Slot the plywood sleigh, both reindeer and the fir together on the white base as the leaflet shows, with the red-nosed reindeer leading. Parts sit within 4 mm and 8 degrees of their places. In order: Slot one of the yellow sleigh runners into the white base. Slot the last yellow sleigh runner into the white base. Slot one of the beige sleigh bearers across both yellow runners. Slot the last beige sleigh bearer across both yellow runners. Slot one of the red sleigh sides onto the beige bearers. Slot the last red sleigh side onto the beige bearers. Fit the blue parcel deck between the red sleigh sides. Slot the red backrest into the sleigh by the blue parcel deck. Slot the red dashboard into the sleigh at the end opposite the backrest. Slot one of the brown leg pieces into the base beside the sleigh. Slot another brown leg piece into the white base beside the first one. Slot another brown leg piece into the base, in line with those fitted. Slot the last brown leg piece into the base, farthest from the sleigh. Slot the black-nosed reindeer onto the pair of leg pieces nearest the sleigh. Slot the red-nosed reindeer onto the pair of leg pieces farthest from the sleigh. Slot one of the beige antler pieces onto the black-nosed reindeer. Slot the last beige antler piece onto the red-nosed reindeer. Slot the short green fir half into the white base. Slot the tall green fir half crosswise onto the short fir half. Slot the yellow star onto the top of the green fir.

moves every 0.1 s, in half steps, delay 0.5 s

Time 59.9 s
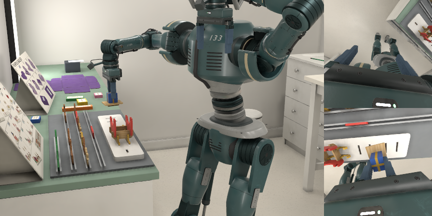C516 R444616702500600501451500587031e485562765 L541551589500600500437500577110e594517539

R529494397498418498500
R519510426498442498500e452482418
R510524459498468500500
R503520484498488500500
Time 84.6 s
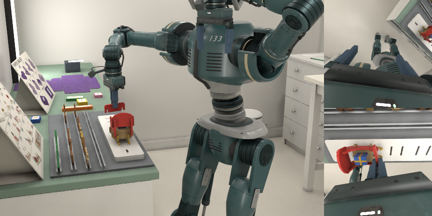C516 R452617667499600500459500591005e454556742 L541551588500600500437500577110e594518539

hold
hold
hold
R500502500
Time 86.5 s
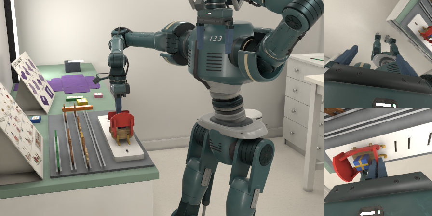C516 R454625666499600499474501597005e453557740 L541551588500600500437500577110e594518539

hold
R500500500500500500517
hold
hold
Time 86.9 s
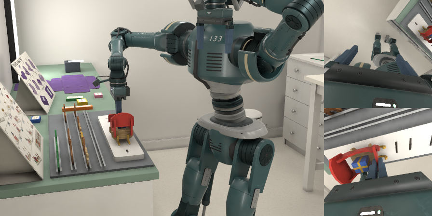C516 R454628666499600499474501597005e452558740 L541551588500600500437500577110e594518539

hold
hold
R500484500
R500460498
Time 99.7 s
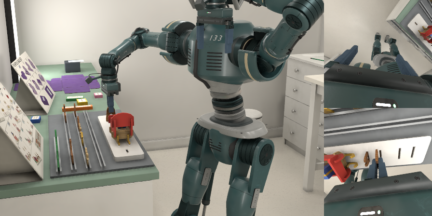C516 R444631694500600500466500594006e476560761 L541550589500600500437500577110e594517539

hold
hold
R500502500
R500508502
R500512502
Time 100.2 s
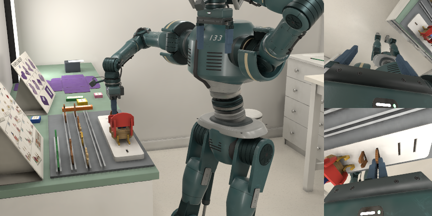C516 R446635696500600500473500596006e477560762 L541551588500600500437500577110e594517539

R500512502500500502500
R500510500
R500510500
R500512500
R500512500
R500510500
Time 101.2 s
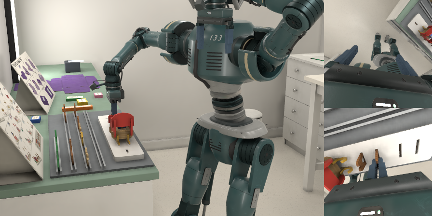C516 R446639696499600501473499596006e476560761 L541551588500600500437500577110e594517539

hold
hold
hold
R500492500
R500472500
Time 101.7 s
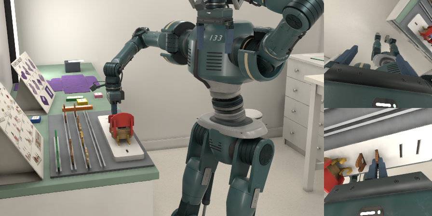C516 R446640696499600500473499596006e476559761 L541551588500600500437500577110e594517539

R494450501500506500500
R480436502500524500500
R460442502500544498500
R440466504500566498500
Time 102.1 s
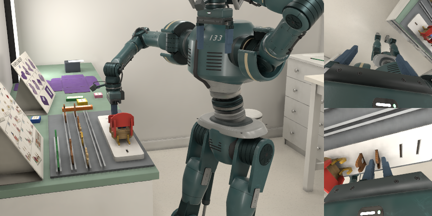C516 R446640697499600501473499596022e476559761 L541551588500600500437500577110e594517539

R426488505502580500500e468502481
R422498505502588500500
R422504505500588500500
R424510505500586500500
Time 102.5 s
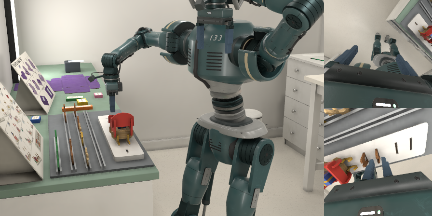C516 R443628697499600500485500599022e478560762 L541551588500600500437500577110e594517539

R424514505500586500500
R422520505500586502500
R430528504502576502500
R450532503502556500500
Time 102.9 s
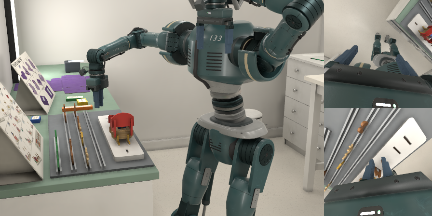C516 R427625698500600500544500590022e472560759 L541551588500600500437500577110e594517539

R472530503500534500500
R488516501500514502500
hold
R500500500
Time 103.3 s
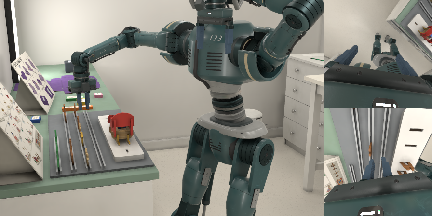C516 R411629699500600500588500547022e464558752 L541551588500600500437500577110e594517539

hold
hold
R502518500
R502536500
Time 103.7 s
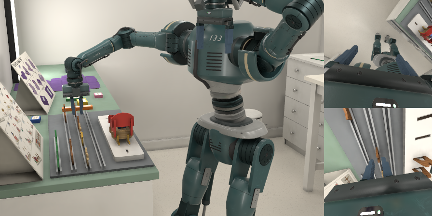C516 R406634699500600500597500526022e459558748 L541551588500600500437500577110e594517539

R500540500
R498532498
R500518500
hold
hold
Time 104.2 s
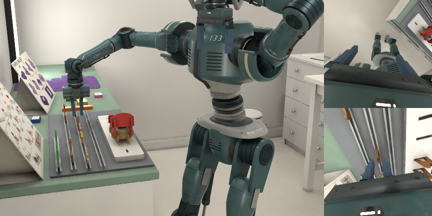C516 R406637699500600500596500526022e459558747 L541551588500600500437500577110e594517539

R500500500500500500478
hold
hold
hold
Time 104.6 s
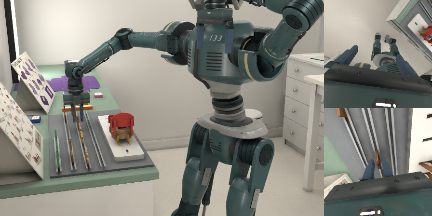C516 R406642699500600500596500527022e457559746 L541551588500600500437500577110e594517539

hold
hold
R500480500
R502458500500496500500
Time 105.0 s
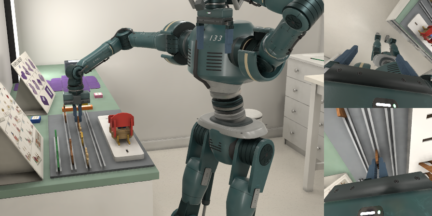C516 R406642699500600500596500527006e457559746 L541551588500600500437500577110e594517539

R513448505498482500500
R527452512500466500500
R544462520500442500500
R561476527500424500500
R567488530500416500500e558514545 Le498500500
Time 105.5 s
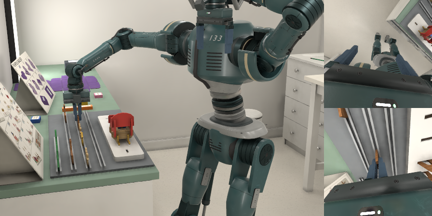C516 R406639699500600500596500527006e458559746 L541551588500600500437500577110e594517539

R567492530500414498500
R567498528498412498500
R569504530500412500500
R567508530500412500500e567510532
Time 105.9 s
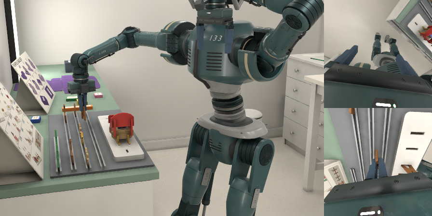C516 R413630702500600500582500557006e464558752 L541551588500600500437500577110e594517539

R563514528500418500500
R548526522498436500500
R532532515500458498500
R515520507500480498500
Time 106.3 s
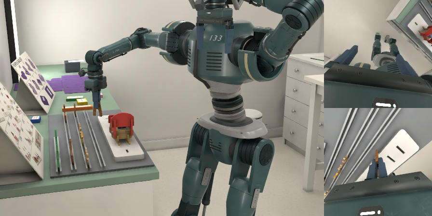C516 R428629709500600500531500595006e477560762 L541551588500600500437500577110e594517539

hold
hold
R500500500
hold
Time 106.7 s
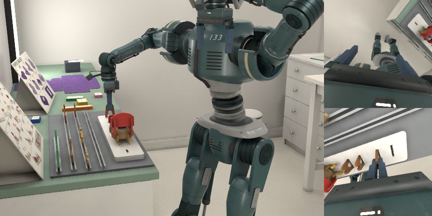C516 R440633714499600500478500598006e490561767 L541551589500600500437500577110e594517538

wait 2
R500502500
R500508500
R500512500502500500500
R500512500
R500510500
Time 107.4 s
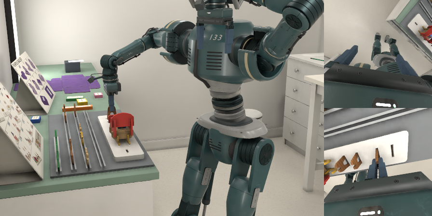C516 R441635715500600500473500596006e491561768 L541551588500600500437500577110e594517538

R500510500
R500512500
R500512500
R500510500
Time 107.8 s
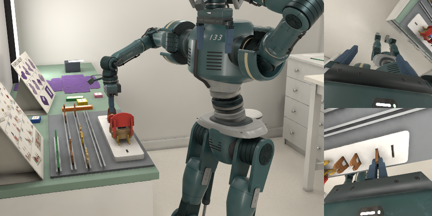C516 R441637715500600501473499596006e490560767 L541551588500600500437500577110e594517538

hold
hold
hold
R500502500500500500516
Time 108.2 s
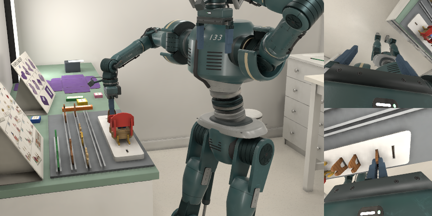C516 R441639715500600501473499596006e489560767 L541551588500600500437500577110e594517538

hold
hold
hold
R500490500
R500466500e514508505
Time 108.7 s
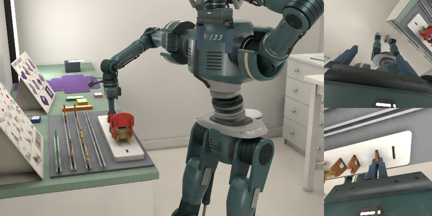C516 R441640715500600501473499596006e489560767 L541551588500600500437500577110e594517538

R493444507500508500500
R472432523500526500500
R448440541500546500500
R423466557500568500500e486506495
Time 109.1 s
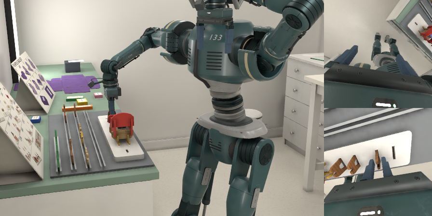C516 R441640715500600501473499596022e489560767 L541551588500600500437500577110e594517538

R406490571500584500500e469508489
R401502575500590500500e456500484
R401508575502588500500e448494479
R401512577502588500500e441494473
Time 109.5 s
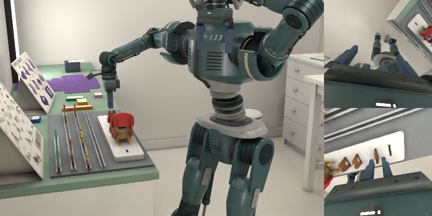C516 R438629717500600501482499598022e492561768 L541551588500600500437500577110e594517539

R402518575502588500500
R404524573502586502500
R418528564502572502500
R444534545502550502500
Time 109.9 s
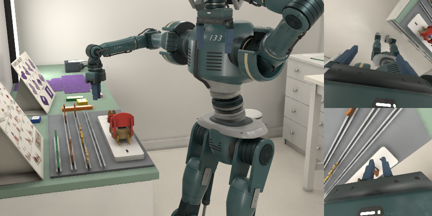C516 R420625731500600500538500592022e486562766 L541551588500600500437500577110e594517539

R466532527502530502500
R485518513502514502500
hold
R500500500
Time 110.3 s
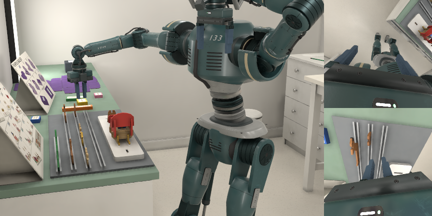C516 R399628747501600499586499550022e472560758 L541551588500600500437500577110e594517539

hold
hold
R500520500
R500536500
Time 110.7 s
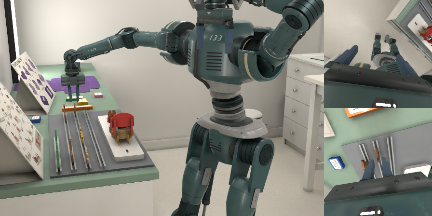C516 R391634753500600500597500526022e463558752 L541551588500600500437500577110e594517539

R500540500
R500532500
R500518500
R500506502
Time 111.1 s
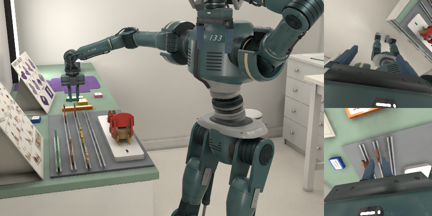C516 R391634753500600500597500526022e463558752 L541551588500600500437500577110e594517539

hold
R500500500500500500478
hold
hold
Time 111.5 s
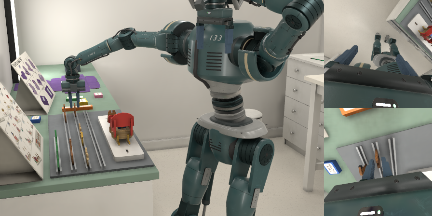C516 R391642753500600500596500526022e461559749 L541551588500600500437500577110e594517539

hold
hold
hold
hold
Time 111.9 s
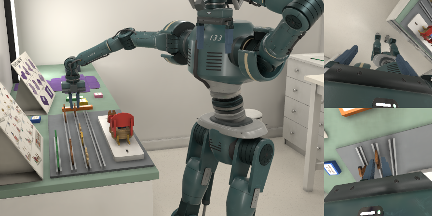C516 R391642754500600500596500526016e461559749 L541551588500600500437500577110e594517539

hold
R500478500
R504458498500498500500
R517448490500484500500
R534452481500466500500
R559464466500442500500e565514546
R580476454500422500500
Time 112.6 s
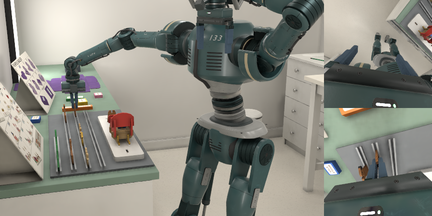C516 R391642753500600500596500526006e461559749 L541551588500600500437500577110e594517539

R592486447498412498500
R596494447498410498500
R594500447498410498500e565506528
R594504447500408498500e560508523
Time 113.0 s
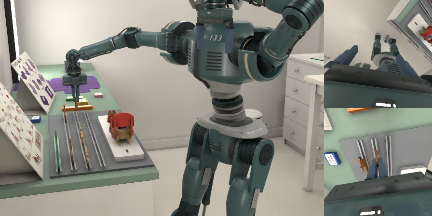C516 R395632751500600500592500538006e467559755 L541551588500600500437500577110e594517539

R592510449500410498500e554506517
R586518452498416498500
R565528464498440498500
R540532478500462498500
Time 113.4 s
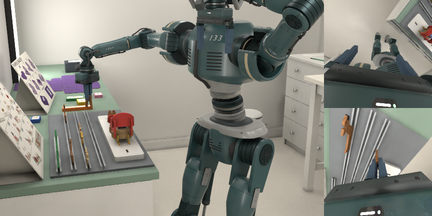C516 R413629741499600500554500584006e483561765 L541551588500600500437500577110e594517539

R517520490500484498500
R506508495
R500502498498500500500
R500500500
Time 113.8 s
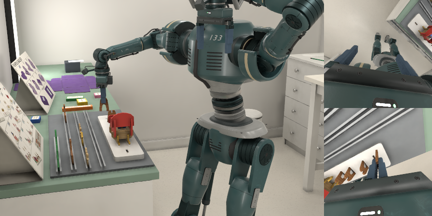C516 R432630730499600501491499600006e495562769 L541551588500600500437500577110e594517539

hold
hold
hold
R500502500
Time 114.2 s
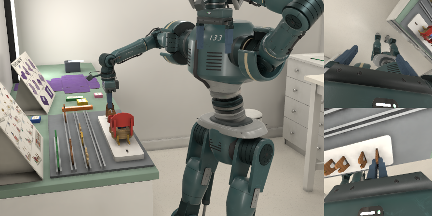C516 R437635727500600501474500596006e497561769 L541551588500600500437500577110e594517539

R500508500502500502500
R500512502
R500512500
R500512500
R500512500
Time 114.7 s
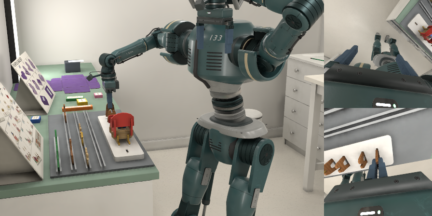C516 R437635727500600500474500596006e497561769 L541551588500600500437500577110e594517539

R500510500e500506500
R500510500
R500508500
hold
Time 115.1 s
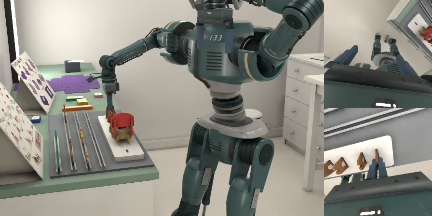C516 R437637727499600501474499596006e496561769 L541551588500600500437500577110e594517539

hold
R500500500500500502516
hold
hold
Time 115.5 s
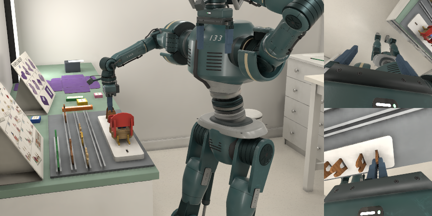C516 R437640727499600501474499596006e496562769 L541551588500600500437500577110e594517539

hold
R500492500
R500470500
R492446501500494500500
R474430504500480498500e494500499
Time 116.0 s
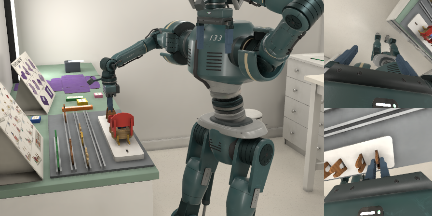C516 R437640727498600501473499596017e496561769 L541551588500600500437500577110e594517539

R450434507500458498500e471500493
R421460509500434500500e446498485
R399484513500416500500e425498475
R391498514500410500500
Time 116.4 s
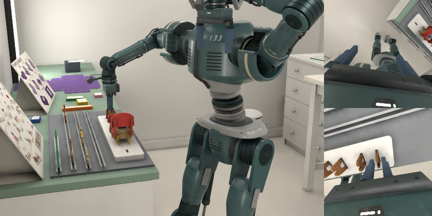C516 R437637727498600501474499596022e497561769 L541551588500600500437500577110e594517539

R391504514500410500500
R391510514500410500500
R393514514500410500500
R397520514500412502500
